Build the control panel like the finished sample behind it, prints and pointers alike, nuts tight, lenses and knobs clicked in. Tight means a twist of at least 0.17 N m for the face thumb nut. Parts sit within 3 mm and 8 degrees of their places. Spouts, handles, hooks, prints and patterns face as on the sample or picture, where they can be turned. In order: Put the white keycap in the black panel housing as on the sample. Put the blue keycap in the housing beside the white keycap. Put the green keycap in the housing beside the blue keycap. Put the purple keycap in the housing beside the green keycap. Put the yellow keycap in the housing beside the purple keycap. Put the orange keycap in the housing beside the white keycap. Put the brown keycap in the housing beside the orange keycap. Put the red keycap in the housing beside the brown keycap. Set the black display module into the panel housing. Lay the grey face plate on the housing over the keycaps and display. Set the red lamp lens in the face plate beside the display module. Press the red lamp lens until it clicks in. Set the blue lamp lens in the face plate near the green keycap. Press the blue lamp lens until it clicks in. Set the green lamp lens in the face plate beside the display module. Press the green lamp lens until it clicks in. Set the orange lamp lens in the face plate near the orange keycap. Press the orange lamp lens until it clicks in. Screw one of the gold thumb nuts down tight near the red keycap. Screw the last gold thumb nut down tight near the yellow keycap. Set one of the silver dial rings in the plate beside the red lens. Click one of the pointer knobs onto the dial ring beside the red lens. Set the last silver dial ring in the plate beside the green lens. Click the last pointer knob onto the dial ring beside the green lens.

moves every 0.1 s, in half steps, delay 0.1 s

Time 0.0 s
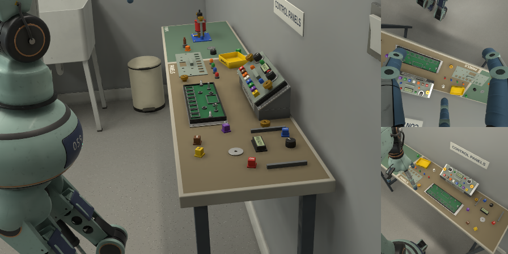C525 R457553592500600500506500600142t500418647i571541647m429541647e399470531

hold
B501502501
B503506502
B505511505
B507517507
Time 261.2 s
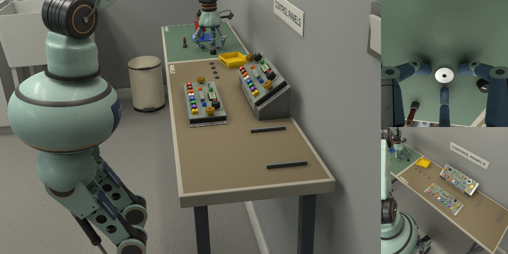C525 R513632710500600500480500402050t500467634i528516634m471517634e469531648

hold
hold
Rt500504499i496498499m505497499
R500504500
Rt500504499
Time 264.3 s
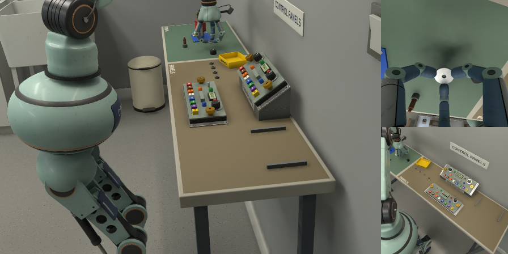C525 R513623705500600500480500402029t500476632i519510632m481510632e467519641

R492468386
R490486374
R491494368
R493498368
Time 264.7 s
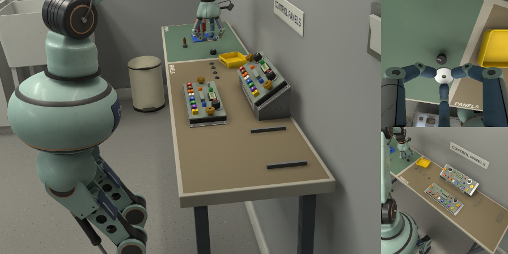C525 R512618680500600500480500402029t500476632i519510632m481510632e465501626

R493500370498498502500
R491500368
R490500365
R491500368
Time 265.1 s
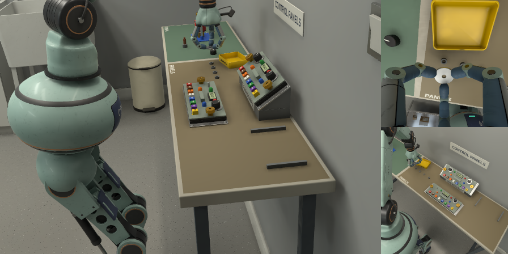C525 R510617652500600500481500402029t500476632i519510632m481510632e463491611

R491500370
R491500370498498500500
R493500370
R493500368
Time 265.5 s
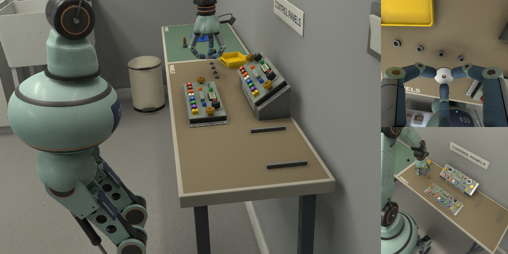C525 R508617623500600500481500402029t500476632i519510632m481510632e461485597

R491500368
R491506378
R493518399
R498524428
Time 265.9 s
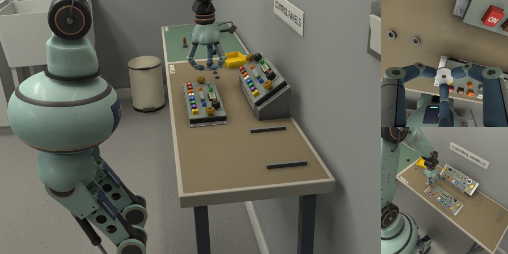C525 R506618596500600501481501402029t500476632i519510632m481510632e460483586

R500522459
R499514484
hold
hold
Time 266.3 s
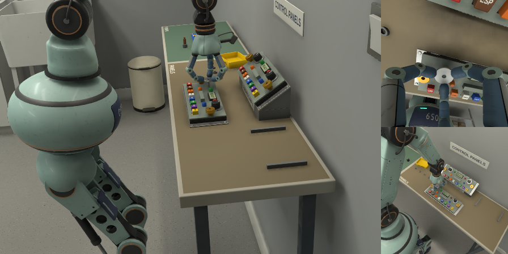C525 R506622588500600500481500402029t500476632i519510632m481510632e462485584

R502500500
hold
hold
hold
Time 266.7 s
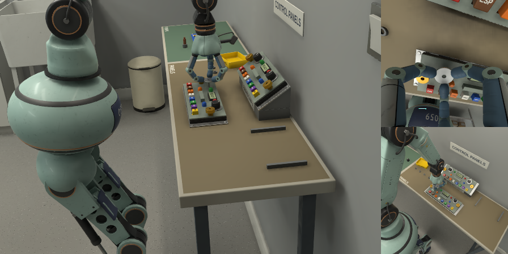C525 R506622588500600500481500402029t500476632i519510632m481510632e462485585

R498504500
R498510500
R500512500
R500510500
R500510500
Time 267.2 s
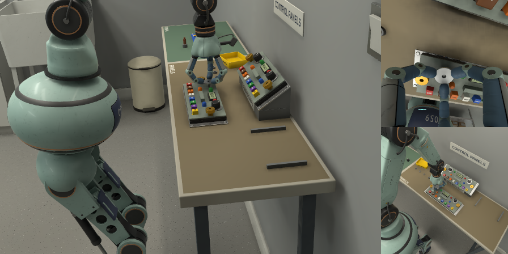C525 R506624588500600500481500402029t500476632i519510632m481510632e464486585

R500510500
R500510500
R500510500
R500510500
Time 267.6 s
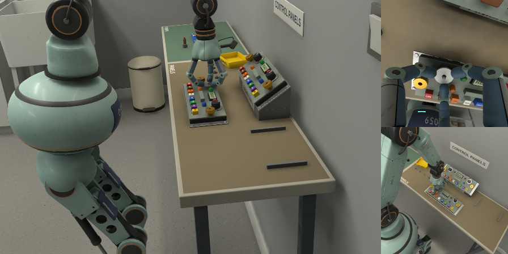C525 R506627588500600500481500402029t500476632i519510632m481510632e466487585

R500506500
R500502500
hold
Rt500505497i493494495m509496494
hold
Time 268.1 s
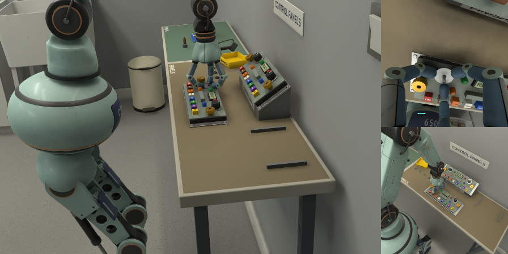C525 R506628588500600500481500402029t500476632i519510632m481510632e466488585

Rt500504498i494495497m507497496
R500500500502498500500t500502499i498499499m502499499
Rt500499500i501501500m499501501
Rt500497500i503502500m497502501
